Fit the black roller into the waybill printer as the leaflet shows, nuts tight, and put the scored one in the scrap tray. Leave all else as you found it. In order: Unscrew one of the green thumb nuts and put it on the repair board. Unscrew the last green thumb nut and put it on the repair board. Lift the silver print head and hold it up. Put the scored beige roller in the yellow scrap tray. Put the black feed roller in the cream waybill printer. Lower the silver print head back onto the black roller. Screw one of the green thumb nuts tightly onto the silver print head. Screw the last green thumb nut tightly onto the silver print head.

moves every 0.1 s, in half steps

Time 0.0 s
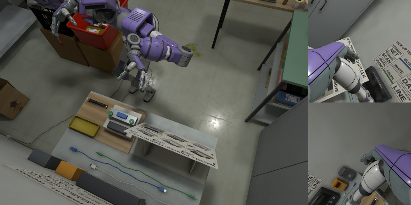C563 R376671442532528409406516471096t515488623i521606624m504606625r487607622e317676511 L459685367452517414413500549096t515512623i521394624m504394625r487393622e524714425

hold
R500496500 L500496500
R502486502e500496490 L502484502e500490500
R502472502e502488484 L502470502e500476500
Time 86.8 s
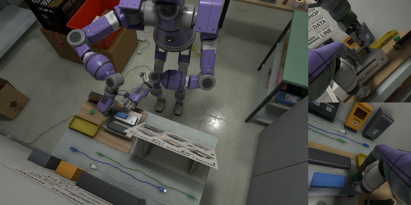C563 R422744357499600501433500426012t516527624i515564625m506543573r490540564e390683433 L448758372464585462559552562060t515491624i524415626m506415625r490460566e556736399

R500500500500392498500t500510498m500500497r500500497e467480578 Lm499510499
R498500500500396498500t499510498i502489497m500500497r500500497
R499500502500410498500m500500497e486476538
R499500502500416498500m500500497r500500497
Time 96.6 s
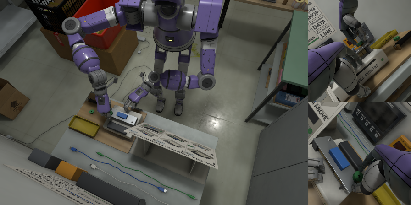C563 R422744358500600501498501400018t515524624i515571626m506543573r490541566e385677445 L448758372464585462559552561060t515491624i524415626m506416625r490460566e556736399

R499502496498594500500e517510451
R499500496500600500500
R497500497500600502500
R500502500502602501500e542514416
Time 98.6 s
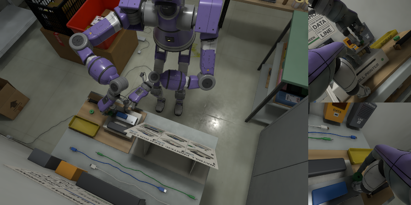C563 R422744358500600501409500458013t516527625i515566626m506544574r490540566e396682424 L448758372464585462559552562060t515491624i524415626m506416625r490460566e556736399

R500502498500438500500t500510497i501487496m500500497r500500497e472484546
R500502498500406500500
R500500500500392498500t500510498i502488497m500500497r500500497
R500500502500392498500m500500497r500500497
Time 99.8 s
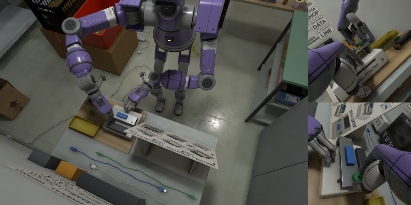C563 R422744358499600500562500422011t515528624i515565626m507544564r490542557e386676443 L448758372464585462559552562060t515491624i524415626m506416625r490460566e556736399

R498502499502418500500
R498502500500404500500 Lm500509499
R498502500500394500500
R498502499500390500500
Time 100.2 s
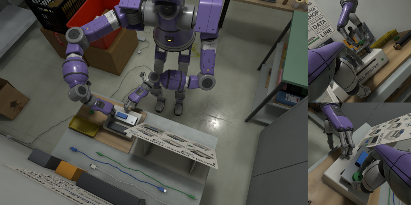C563 R422744358500600499598500480012t516528624i515565626m507545562r490542556e392682430 L448758372464585462559552562060t515491624i524415626m507415625r490460566e556736399

R500502498502390500500e567506400
R500502500502388501500
R500502498501402504500
R500500498500444502500
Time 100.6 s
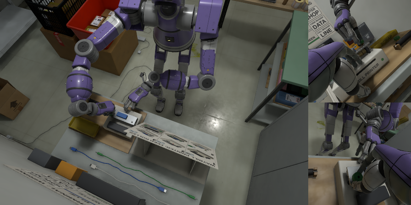C563 R422744358501600499584500555012t516528624i515564626m507545562r490542556e406683412 L448758372464585462559552562060t515491624i524415626m507416625r490460566e556736399

hold
R498502499501496504500
hold
Lm499510500
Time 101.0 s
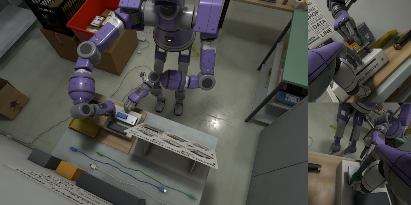C563 R422744358500600499578500562012t516528624i515564626m507545562r490542556e408683410 L448758372464585462559552562060t515491624i524415626m507415625r490460566e556736399

R498502499500504500500t499507498i501492498
R498502499500512500500t500502500i500498500
R498502499500530500500t500499500i500501500e480496519
R498502500500560500500t500498500i500501500 Lm500510500
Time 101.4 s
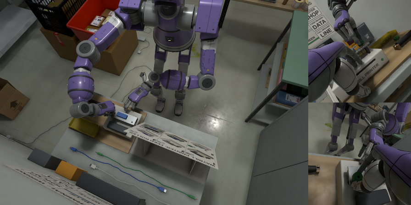C563 R422744358500600499585500553013t515527624i515566626m507545562r490542556e406683412 L448758372464585463559552561060t515491624i524415626m506415625r490460566e556736399

R498502500500586500500t501498500i500502500
R498500500500600500500t501497500i500502500e434496588
R500500498500602498500t500497500i500503500
R500500500500602498500t500498500i500503499e449486590
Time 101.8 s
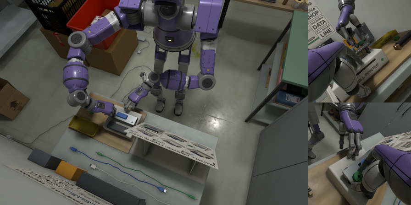C563 R422744358499600500599501487018t516524624i515569626m507545562r490542556e393682428 L448758372464585462559552561060t515491624i524415626m506415625r490460566e556736399

R500500500500596498500m500499503r500499502
R500500500498590499500t499499500m500499506r500499505
R500500500498584499500m500500507r500499505
R500500500498576499500t499500500m500500506r500499506e486476538
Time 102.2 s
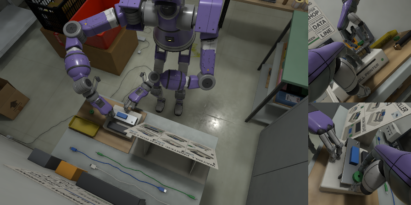C563 R422744358499600500569501428019t515523624i515571625m507544568r490541560e386678442 L448758372464585462559552561060t515491624i524415626m506416626r490460566e556736399

R500500498500572498500i500499500m500500505r500499505
R502500500500570498500m500500502 Lm500509499
R502502500500572500500m500500502r500500502
R500500498500576500500m500500502r500500501
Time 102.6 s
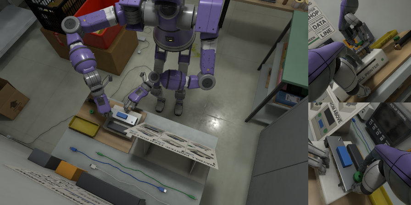C563 R422744358499600501523501403019t515523624i515570625m507544572r490540565e385676446 L448758372464585462559552561060t515491624i524415626m506416625r490460566e556736399

R499500496498580500500
R500500498498590500500
R500500498500596500500m500499501
R499500496500600500500
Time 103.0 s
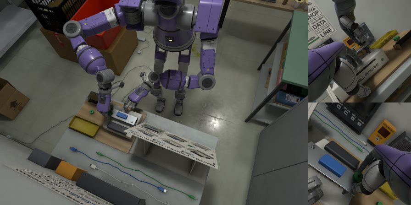C563 R422744358500600500460500408019t515523624i515570625m507544574r490540566e387679440 L448758372464585462559552562060t515491624i524415626m506416625r490460566e556736399

R499502496500602502500e536512419
R498502499502600501500
R498500500502588501500
R500502502502550501500
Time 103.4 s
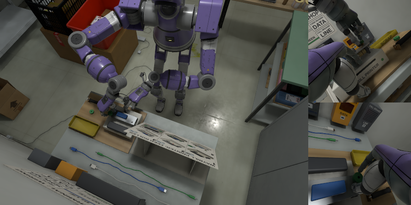C563 R422744358501600499410500457018t515523624i515570625m507543574r490540566e395682425 L448758372464585462559552562060t515491624i524415626m506416625r490460566e556736399

hold
R500502500
hold
Rt500504500i500498500
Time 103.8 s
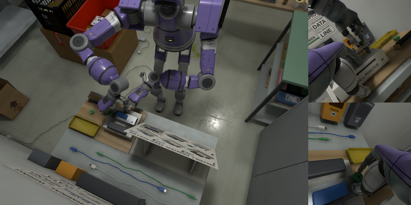C563 R422744358500600500407500464018t515523624i515570625m507543574r490540566e396683423 L448758372464585462559552562060t515491624i524415626m506416625r490460566e556736399

Rt500505500i500496500
R500502498500498500500
R500500498500496500500t500504500i500496500
R498500500500492500500t500499500i500496500
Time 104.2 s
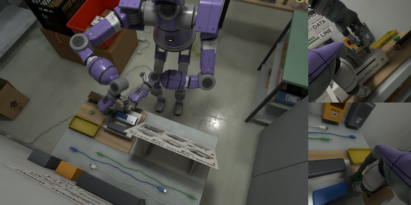C563 R422744358500600500408500461013t515527625i515567625m507543574r490540566e396683423 L448758372464585463559552562060t515491624i524415626m506416625r490460566e556736399

R500500500500484500500t500501500i500499500
R500502498500466500500t500506499i500496499m500500499r500500499e483488523
R500502498502432500500t500511498i501492498m500500497r500500497
R500500500502402500500t501512497i502490497
